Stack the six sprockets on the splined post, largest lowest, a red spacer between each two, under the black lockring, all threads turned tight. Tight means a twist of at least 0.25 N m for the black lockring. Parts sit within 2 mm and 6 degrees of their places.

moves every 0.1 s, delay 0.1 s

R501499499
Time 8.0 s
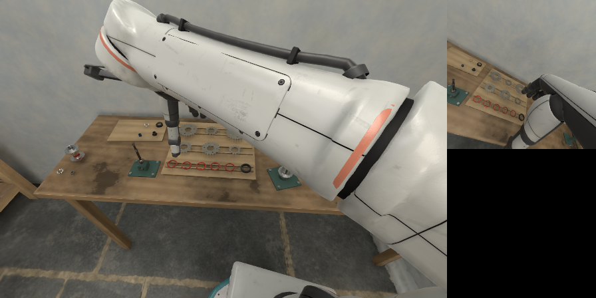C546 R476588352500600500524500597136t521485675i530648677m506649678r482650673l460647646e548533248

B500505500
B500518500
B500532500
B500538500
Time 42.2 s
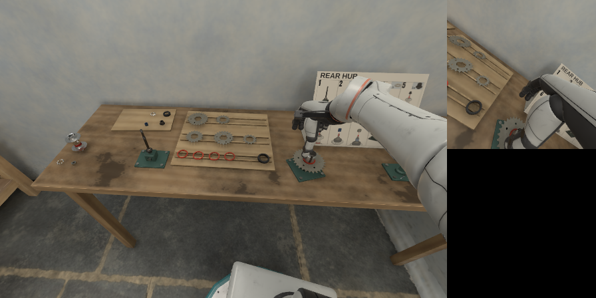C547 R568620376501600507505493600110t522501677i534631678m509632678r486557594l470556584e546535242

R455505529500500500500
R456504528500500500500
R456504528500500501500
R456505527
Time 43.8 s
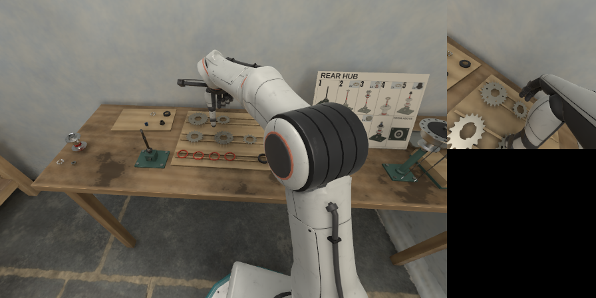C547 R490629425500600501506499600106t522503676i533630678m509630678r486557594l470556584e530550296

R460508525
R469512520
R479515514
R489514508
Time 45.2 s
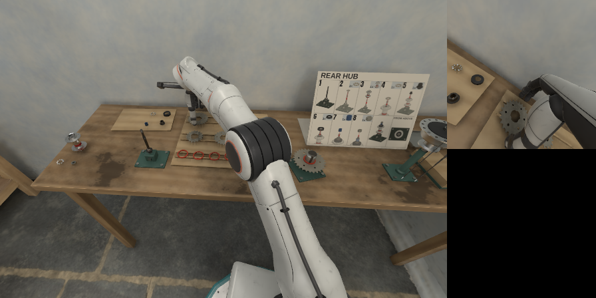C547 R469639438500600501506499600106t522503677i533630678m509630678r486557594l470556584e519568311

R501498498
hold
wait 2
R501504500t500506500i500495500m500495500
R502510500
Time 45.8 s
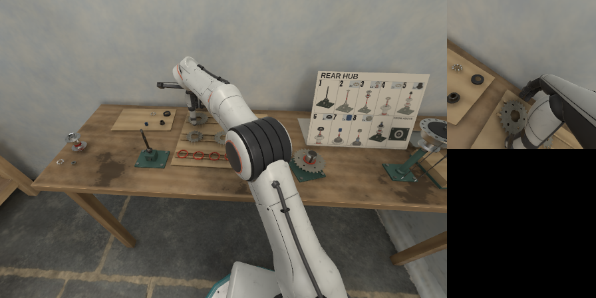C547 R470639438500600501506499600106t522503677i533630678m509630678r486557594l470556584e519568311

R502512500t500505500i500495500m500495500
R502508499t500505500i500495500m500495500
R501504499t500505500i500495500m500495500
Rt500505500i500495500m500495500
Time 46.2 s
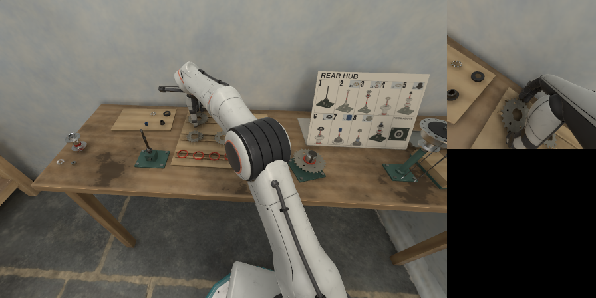C546 R464641440500600501506499600093t522509677i533624678m509624678r486557594l470556584e511566313

Rt499500500i500501500m501500500
Rt500506500i500497500m500498500r500501499l500500499
Rr500501497l500500498
Rt501507500i500496500m500496500r500500496l500500497
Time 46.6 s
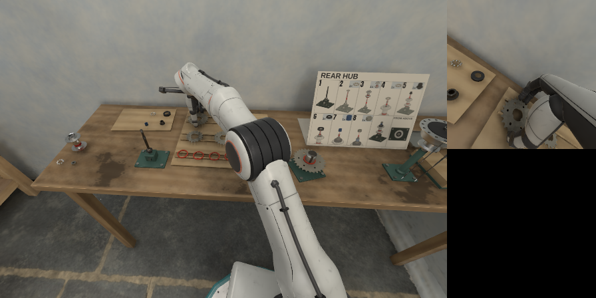C547 R470644439500600501506499600088t521512676i534622678m509621678r486557594l470556584e519568312

Ri500496500m500495500r500500496
Rt500507500i500496500l501501498
R501500498t500508500i500495500m500495499r500501498l501501498
R501500498t500509500i500495500m500494499r500501498l500501498
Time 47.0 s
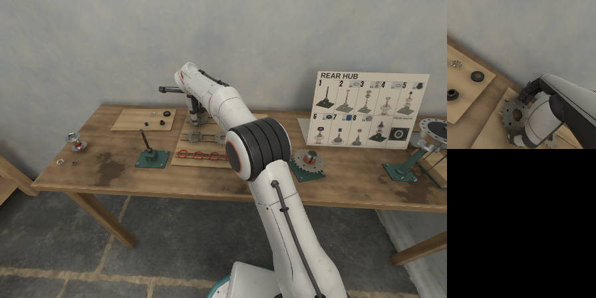C547 R470644439500600501506499600079t522517677i534617678m509618678r486557589l470556581e518568312

Rt500508499r499501497l500500498
R501500499i500496500l500500498
Rt500509499m500493499r500501498
R501499499t500510499i499496500r500501498l501501498
Rt501511499i499495500m500492499
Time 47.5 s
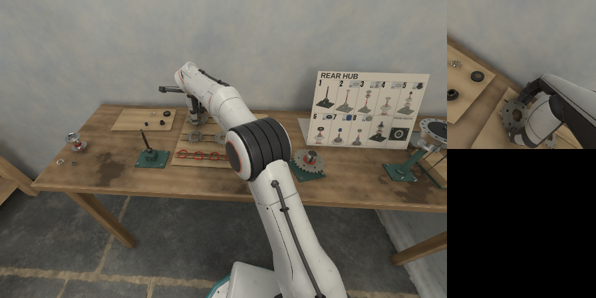C547 R470644439500600501506499600074t521520676i534614678m509617678r486559585l469557578e519568312

Rt501512499r500501498
Rt501513499l500500499
R500498499t501515498i499494499m500491498r500501498l500500499
hold
Rt501517498i499493499m500490498r499500498l500501498
hold
Rt501519498i499492499m500489498r500501498
hold
Rt502520497l501500499
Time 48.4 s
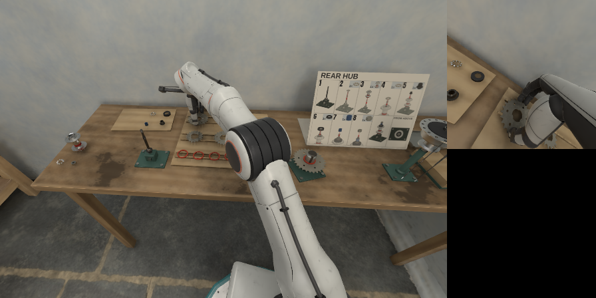C546 R464641440500600501506499600074t521520676i534613678m509617678r486561581l469559574e511566313

R501496498
R501489498
R502481498
R509473493r499501499l500501499
R519469487500499500500
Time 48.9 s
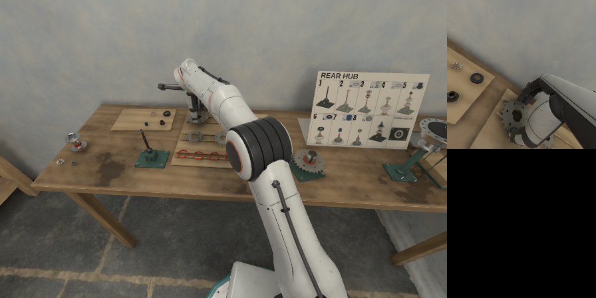C546 R464637439500600501506499600074t521520676i534614678m509617678r486561580l469559573e512565312

R531473479500497500500
R541483472499495500500
R545490469499494500500
R546492469500493500500
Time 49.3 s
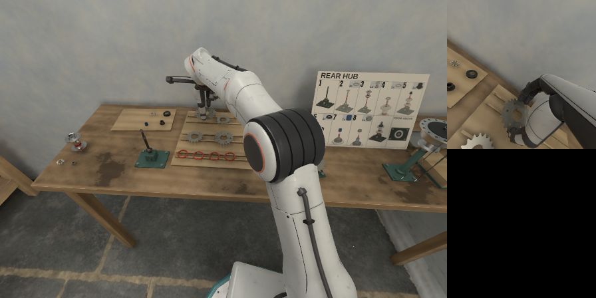C547 R483630430500600501501499600074t521520676i534614678m509617678r485561580l469560572e527555301

R546493468499492500500
R547493468499492500500
R546493469499491500500
R546494469499490500500
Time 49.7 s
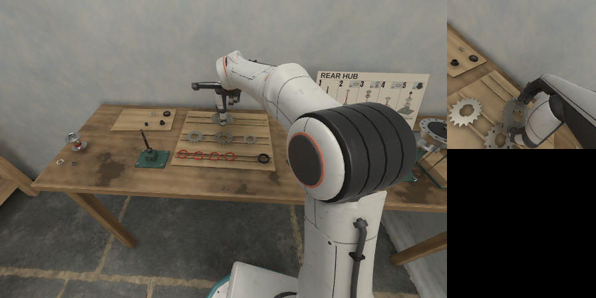C547 R503627417500600502490498599074t521520676i534614678m509617678r485561580l469560572e539543286

R545494469499490500500
R547493468498490500500
R547493469498490500500
R546494470499490500500
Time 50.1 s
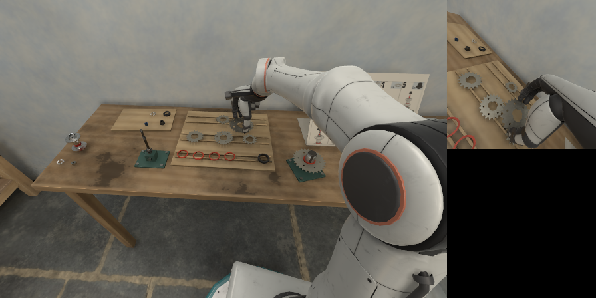C547 R523625404499600502475498597074t521520676i534614678m509617678r485561580l469560572e546537272

R546494469499490500500
R545493469499491500500
R546493469498491500500
R546494469498491499500
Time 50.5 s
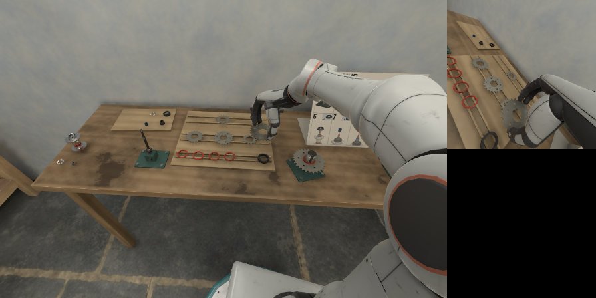C547 R542623391499600503461497592074t521520676i534614678m509617678r485561580l469560572e550535261

R546494469498491499500
R546494469498492500500
R546495470498493500500
R544496471498494500500
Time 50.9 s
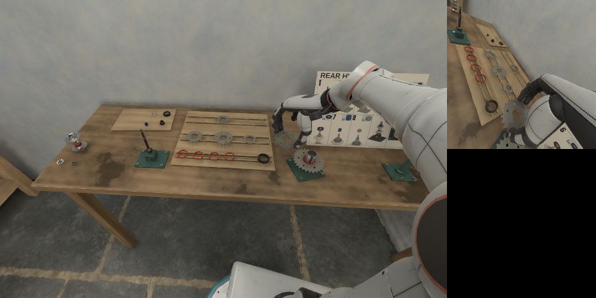C547 R562620377499600502449498586074t521520676i534614678m509617678r485561580l469560572e551534255

R537499475
R531502479498498500500
R519507487
R508509495
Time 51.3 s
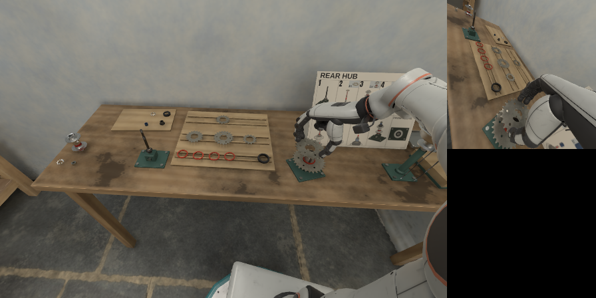C547 R579620367498600502444497583074t521520676i534614678m509617678r485561580l469560572e551534254

R502507499
R501502500499500499500
hold
R500499499
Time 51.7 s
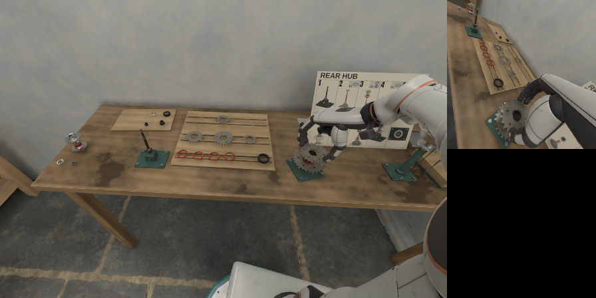C547 R581623365499600501444498583074t521520676i534614678m509617678r485561580l469560572e552535255

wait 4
R500499500
hold
R500500500
hold
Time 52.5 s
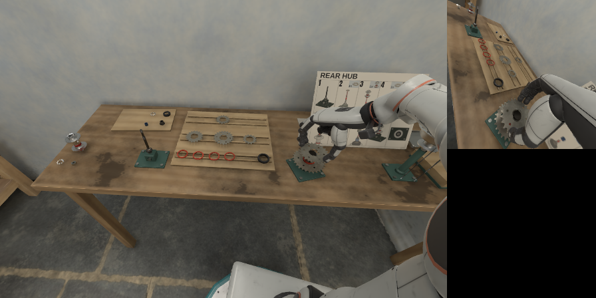C547 R581623365499600501444499583074t521520676i534614678m509617678r485561580l469560572e552535255

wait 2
R500500500
R500501502
R500502503
R500503504
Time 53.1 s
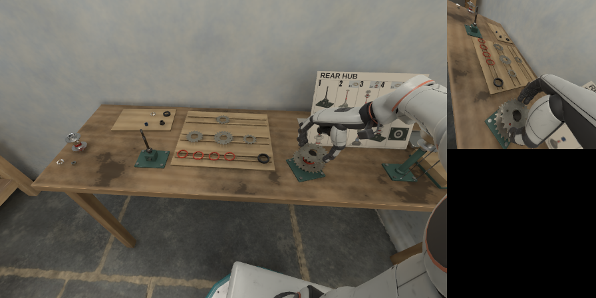C547 R581624366499600501444499583074t521520676i534614678m509617678r485561580l469560572e553535256

R501504503
R501504502
R500504500
R500504499
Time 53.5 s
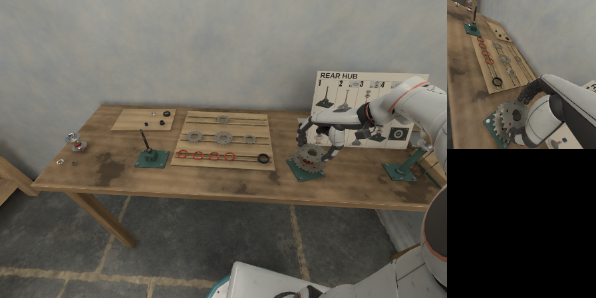C547 R581626367499600500444499583074t521520676i534614678m509617678r485561580l469560572e554535258

R500504499
R500505500
R500505500
R500505499
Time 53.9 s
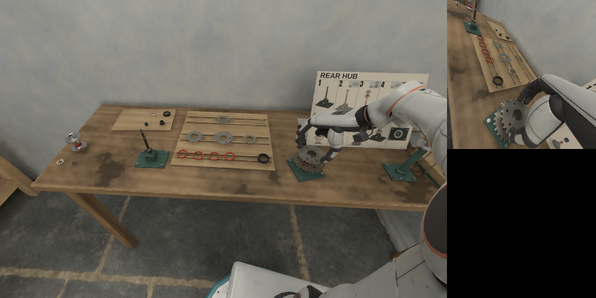C547 R581628368499600501444499583074t521520676i534613678m509617678r485561580l469560572e554535258

R500505499
R500505499
R500504500
R500504500
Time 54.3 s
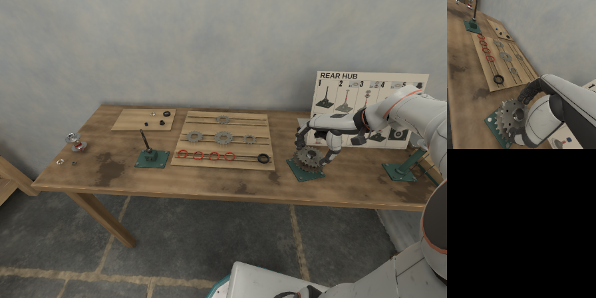C547 R581630368499600500444499583074t521520676i534613678m509617678r485561580l469560572e554535259

R499504499
R499505499
R500505500
R500505500
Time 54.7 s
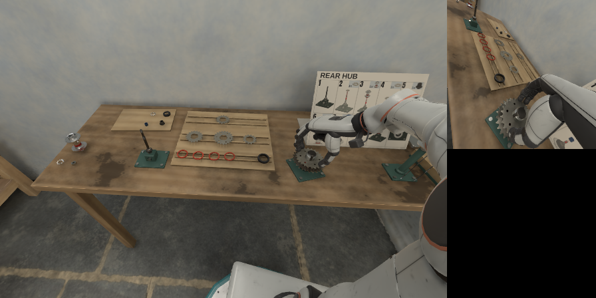C547 R581633368499600501444499583074t521519676i534613678m509617678r485561580l469560572e555535260

R500503499
R500501499
hold
hold
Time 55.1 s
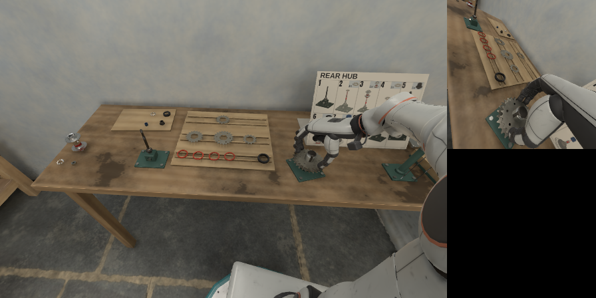C547 R581635368499600501444499583074t521519676i534613678m509617678r485561580l469560572e555535260

Rt501518498i499493499m500490498r500500501l501499501
Rt501507500i500499500m500497499r500500504l501498505
Rt500495500i500507500m500503500r501495508l501497509
Rt500491500i500509500m500506500r501495509l501497509
Rt500489500i500510500m500507500r500498508
Rt500491500i500504500m500504500l501499503
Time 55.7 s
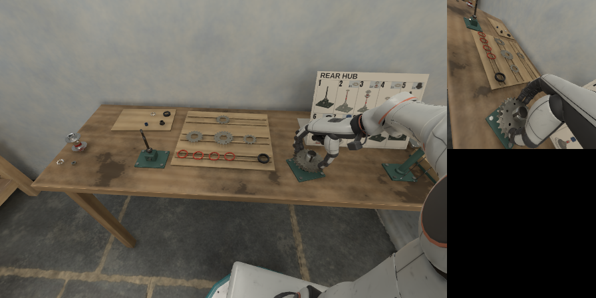C547 R581635368499600501444499583082t521516676i534619678m509619678r486557588l469556581e555535260

Rm500501500r500500503l501500502
Rt501500500i500499500r500500502
R500496500t500502500
R500489500
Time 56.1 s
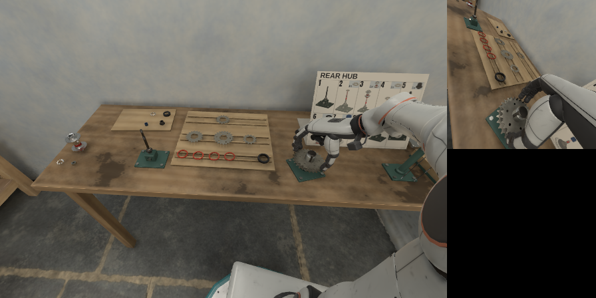C547 R581635368499600501444499583094t521508677i534623678m509623678r486557593l470556584e555535260

R500481499
R500475499t500501500
R500475499
R500482499
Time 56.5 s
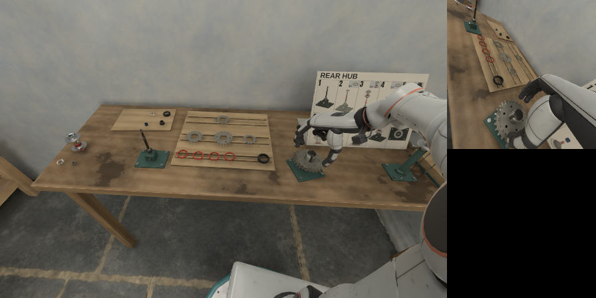C547 R581627368499600501444499583092t521510677i534623678m509623678r486557594l470556585e554535258

R500489500
hold
hold
hold
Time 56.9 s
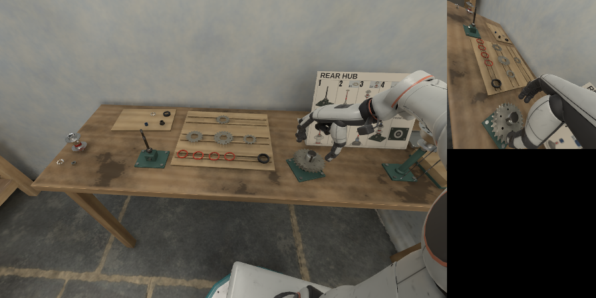C547 R581622368499600501444499583092t521510677i534623678m509623678r486557594l470556585e553535257

Ri500501500m500498500
Rt500494501i497508501m499484497
Rt500485501i493516501m498453471
Rt501480500i492521499m499445445
Rt500482498i491512499m501463442
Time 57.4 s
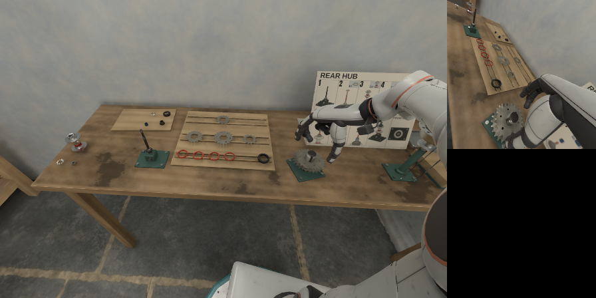C547 R581622368499600501444499583092t521502678i530633679m508599669r486557594l470556585e553535257

Ri495508498
Ri497503499m501496487
R500499499m500500492
hold
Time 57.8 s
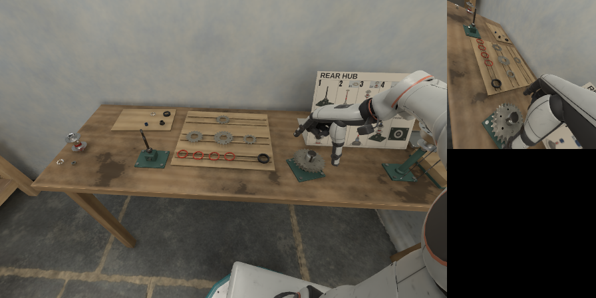C547 R581622368499600501444499583098t521485675i522648676m509561611r486557594l470556585e553535257

R499497500t500509501i500496501
R496495500t500515501i500491501
R490494501500502500500t500515501i500489501
R483497502500503500500t500512500i500490499
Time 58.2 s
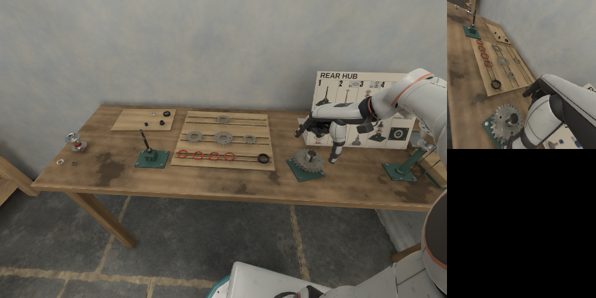C547 R580621368499600501444499583082t521497677i522638679m509562606r486557594l470556585e553535257

R477501503500504500500t500512500i500491499
R471504503501506500500t500513500i500489500
R467506504501507500500t500512500i500487500
R465507504501508500500t500510499i500487500
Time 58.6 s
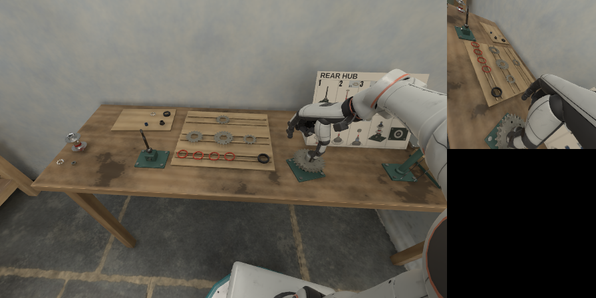C547 R569622369499600501451499587059t521512677i522624678m509562606r486557594l470556585e550534252

R464508505501510500500t500509494i500488494
R463507504501511500500t500509488i500488485
R462507504501511500500t501507487i500495491
R463507505501511500500t500503491i500497491
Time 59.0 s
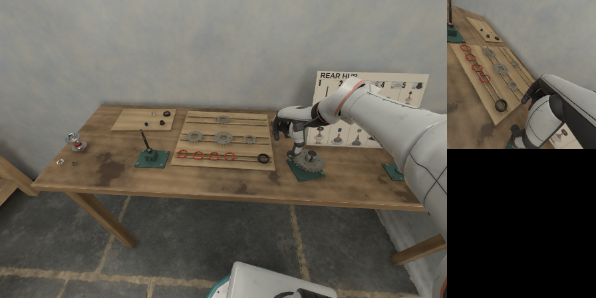C547 R553626372500600501465499594036t522526668i522606667m509562606r486557594l470556585e548534246

R463508505501511500500t502511491i502490493
R463508505501511500500t501506492i501497494
R463508505501511501500t500498500i500502500
R465508504501510501500t498494503
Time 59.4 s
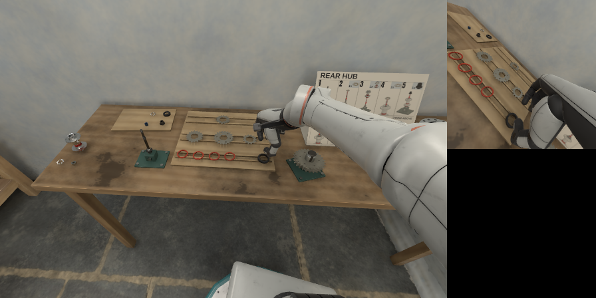C547 R539629374500600501479499598024t524535657i523599660m509562606r486557594l470556585e548534244

R465507504501510501500
R463507505501510501500
R463508506501509500500
R466511505501508500500
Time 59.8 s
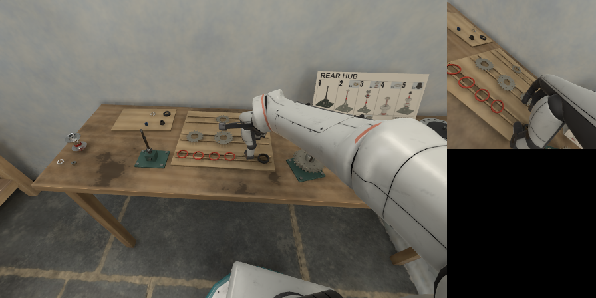C547 R521633376500600501496499600032t522529660i522604662m509562606r486557594l470556585e549534247

R471512504501506501500
R478513503500504501500
R486514501500503501500
R493513500
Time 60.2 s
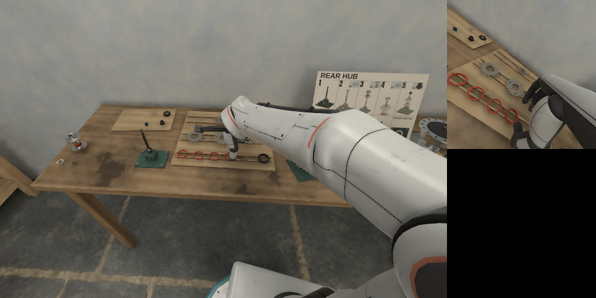C547 R509639378500600502505498600032t522529660i522604662m509562606r486557594l470556585e547534254

R498510499
R500507499
R501504499
hold
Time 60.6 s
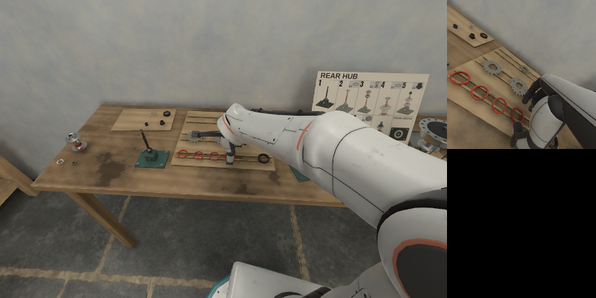C547 R508643378500600502505498600032t522529660i522604662m509562606r486557594l470556585e545535257

R501500500
hold
hold
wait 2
R502505499
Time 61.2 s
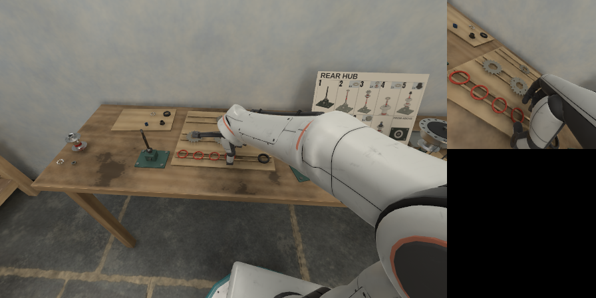C547 R508644378500600502505498600032t522529660i522604662m509562606r486557594l470556585e545535257

R502512499
R502514499
R502511499
R501506499
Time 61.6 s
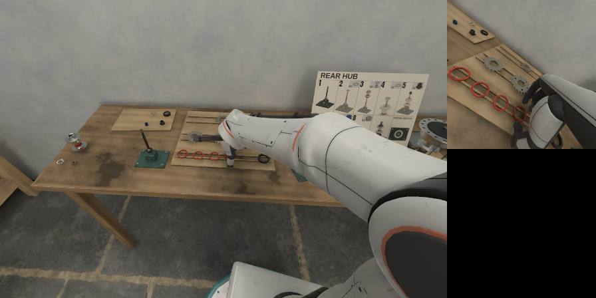C547 R508648378500600502505498600032t522529660i522604662m509562606r486557594l470556585e545535259

hold
hold
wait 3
R502499500
hold
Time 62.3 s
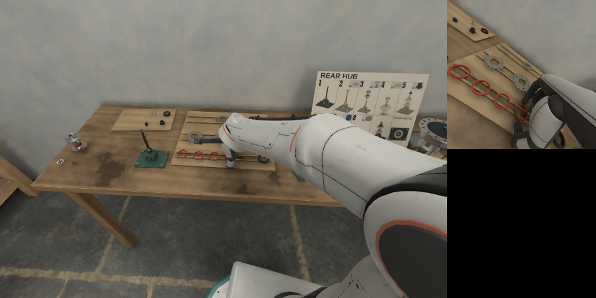C547 R508649378500600502505498600032t522529660i522604662m509562606r486557594l470556585e544535260

hold
hold
Rt502505495i501495495
hold
Rt501504496
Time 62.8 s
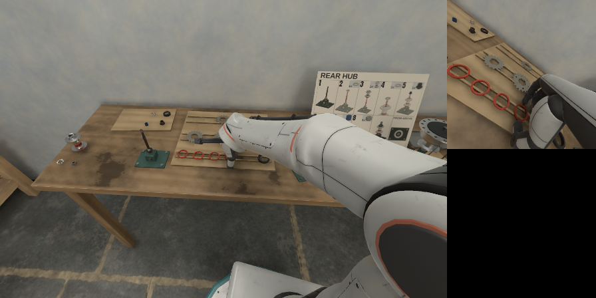C547 R508649378500600502505498600028t523532657i523600658m509562606r486557594l470556585e544535260

Ri500498499
Ri501494500
Rt501501500
Rt501504500i501495500
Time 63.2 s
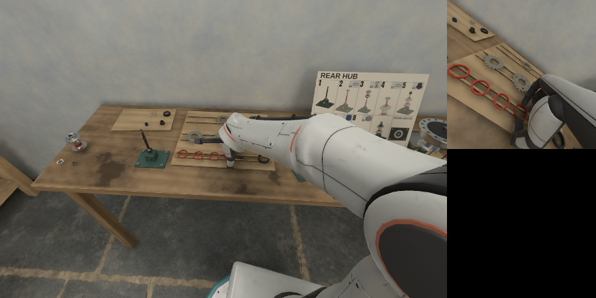C547 R508649378500600502505498600023t523534655i524595657m509562605r486557594l470556585e544535260

Rt501506500i501494500
Rt499500500i500499500
Rt500502498i500497498m500500499r500500499l500500499
Rt500505498i500495497m500500496r500500496l500500497
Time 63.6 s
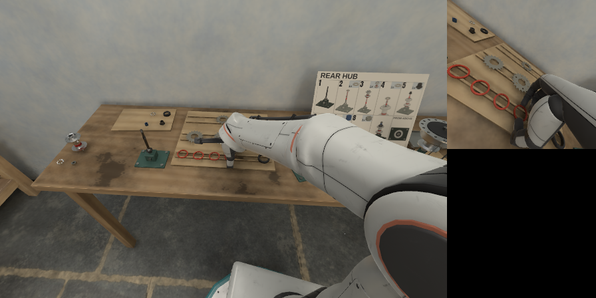C547 R508649378500600502505498600021t524536655i525593657m509562605r486557594l470556585e544535260

Rt501507498i501494497m500500495l501500496
Rt501506498i501495498m500500495r500500496l501501496
Rt501504499i501497499m500500496r500500496l501501496
Rt500503499i500497499m500500496r500500496
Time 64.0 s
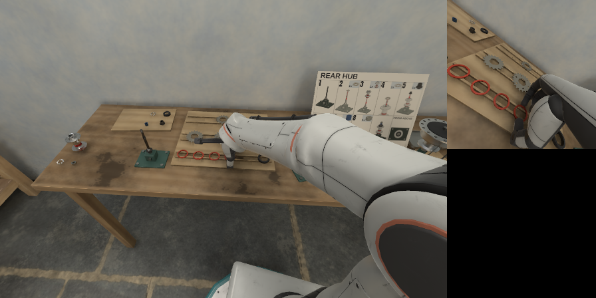C547 R508649378500600502505498600021t524535655i524593657m509562599r486557589l470556580e544535260

Rm500500496r500501497l500501497
R501494499
R501486499r499502498
R506477499
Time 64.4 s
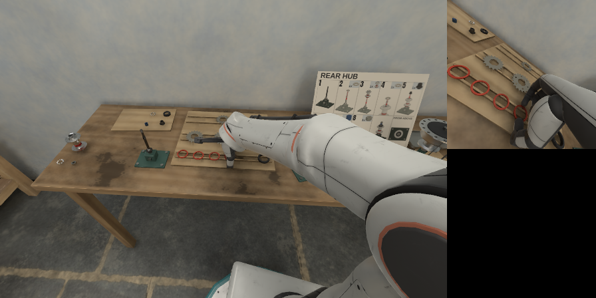C547 R508648378500600502505498600021t524535655i524593657m509562595r486558585l470558577e545535259

R516471497
R529470495
R542477492
R552484490t500504499
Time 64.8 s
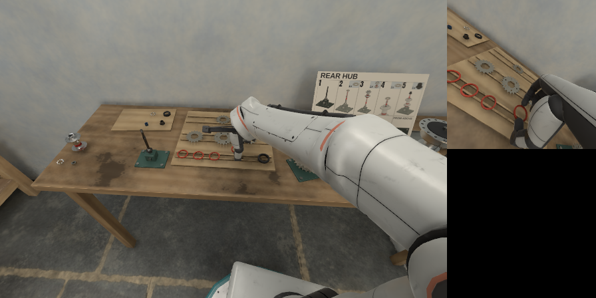C547 R517636377500600502505498600021t524535655i524593657m509562595r486559584l470558576e548534252

R554488490i500496498m500501498r500501499l500500499
R554490491t500505498i501495498m500501497r500501497l500501498
R555491491t501506498m500501496l500501497
R556491490i501494498r500501497
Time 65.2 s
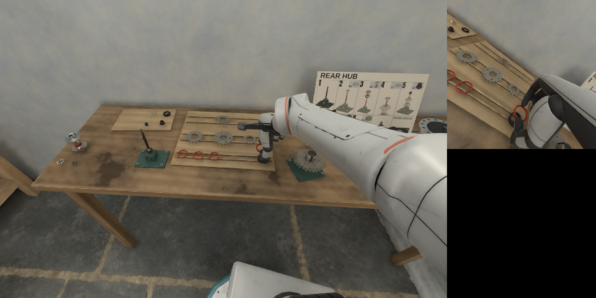C547 R540631373499600502505498600021t524535655i524593657m509563592r486559582l469558575e549534242

R556491490t501507498m500501498r500502498l500501498
R554491491t500507498
R554492491m500500499
R549495491
